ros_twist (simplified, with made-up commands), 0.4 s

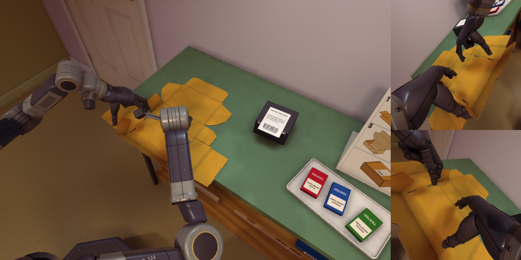R 580 -71 885, -15 12 -98, 89 45 -8, 95, tips 16 -8 124, 24 102 125, 6 102 126, -10 40 66, -21 39 60. L 537 76 922, -3 -9 -100, -86 51 -2, 96, tips 15 9 124, 24 -102 125, 6 -103 125, -10 -40 66, -21 -39 60. Base. Camera 224 -458 1598, 47 37 -80, 59 -81 -3

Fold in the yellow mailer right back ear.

right_twist: {linear: {x: 0.084, y: -0.262, z: 0.051}, angular: {x: 0.87, y: 0.71, z: -0.34}}
right_gripper: {position: 0.095}
right_thumb: {thumb_x: 0.000, thumb_y: 0.000, thumb_z: 0.000}
right_index: {index_x: 0.000, index_y: 0.000, index_z: 0.000}
right_middle: {middle_x: 0.000, middle_y: 0.000, middle_z: 0.000}
right_ring: {ring_x: 0.000, ring_y: 0.000, ring_z: 0.000}
right_little: {little_x: 0.000, little_y: 0.000, little_z: 0.000}
left_twist: {linear: {x: 0.062, y: -0.128, z: -0.100}, angular: {x: 0.24, y: -0.08, z: 0.01}}
left_gripper: {position: 0.096}
left_thumb: {thumb_x: 0.000, thumb_y: 0.000, thumb_z: 0.000}
left_index: {index_x: 0.000, index_y: 0.000, index_z: 0.000}
left_middle: {middle_x: 0.000, middle_y: 0.000, middle_z: 0.000}
left_ring: {ring_x: 0.000, ring_y: 0.000, ring_z: 0.000}
left_little: {little_x: 0.000, little_y: 0.000, little_z: 0.000}
cmd_vel: {linear: {x: 0.000, y: 0.000}, angular: {z: 0.000}}
